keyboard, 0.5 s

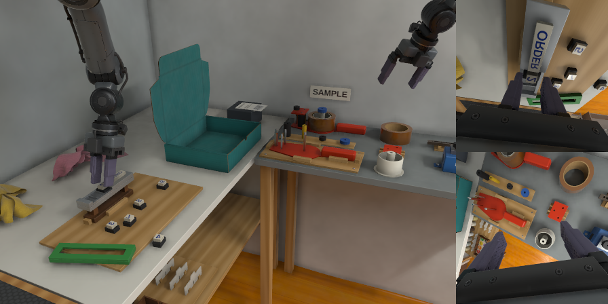R 498 323 1138, -25 91 32, 97 21 15, 94. L -350 494 890, -14 94 -30, 91 0 -43, 33. Base. Camera 593, -2 43 90, 100 4 0

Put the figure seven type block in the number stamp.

L> d21 r8 s19 i10 q23 j4 z3
